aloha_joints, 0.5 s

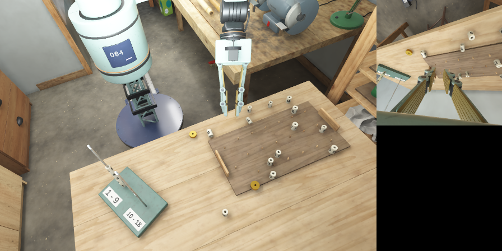R joints -47 55 129 -110 44 5, 621 316 123, 61 -30 -73, 43 90 -1, 28. Torso joints 240. Camera 1100 46 805, -57 12 -81, 36 93 -12
[-0.828, 0.962, 2.255, -1.926, 0.775, 0.083, 0.16, 0.240]

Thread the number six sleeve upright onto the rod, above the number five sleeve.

[-0.855, 1.048, 2.313, -2.405, 0.940, 0.212, 0.16, 0.240]
